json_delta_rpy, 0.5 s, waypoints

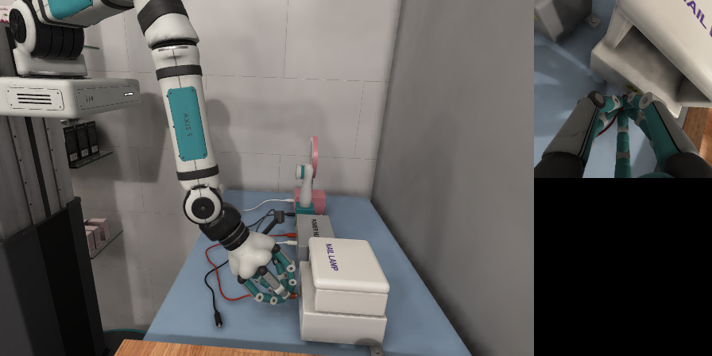R 630 -214 45, 64 4 -77, -19 -96 -20, 9, tips 0 -12 145, 10 -3 144, 6 9 145, -9 12 146, -14 -6 146. Base. Camera 610 -741 467, -4 95 -32, 100 6 4

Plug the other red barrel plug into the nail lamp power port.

{"arm": {"position": {"x": -4.2, "y": -2.3, "z": -0.8}, "rotation": {"roll": 0.0, "pitch": -0.5, "yaw": 0.0}, "grip": 0.00, "index": {"index_x": -0.7, "index_y": -0.1, "index_z": 0.1}, "middle": {"middle_x": 0.3, "middle_y": -0.8, "middle_z": -0.9}, "ring": {"ring_x": 3.9, "ring_y": -4.9, "ring_z": -1.9}, "little": {"little_x": 4.8, "little_y": 2.1, "little_z": -1.9}}, "base": {"forward": 0.1, "left": 0.0, "turn_left": 0.0}}
